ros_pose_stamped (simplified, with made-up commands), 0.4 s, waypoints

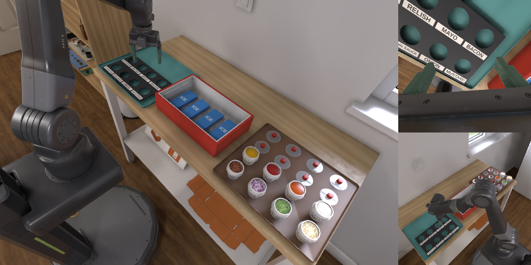R 515 195 144, 0 0 -100, 64 -77 0, 97. Base. Camera 55 -548 689, 48 42 -77, 72 -69 7
pose: {position: {x: 0.5153, y: 0.1947, z: 0.1438}, orientation: {x: 0.941, y: 0.340, z: -0.001, w: 0.001}}
gripper: {position: 0.0975}
base: {forward: 0.0000, left: 0.0000, turn_left: 0.000}

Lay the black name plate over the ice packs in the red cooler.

pose: {position: {x: 0.5055, y: 0.2795, z: 0.1398}, orientation: {x: 0.905, y: 0.426, z: 0.000, w: 0.000}}
base: {forward: -0.0001, left: -0.0001, turn_left: 0.000}
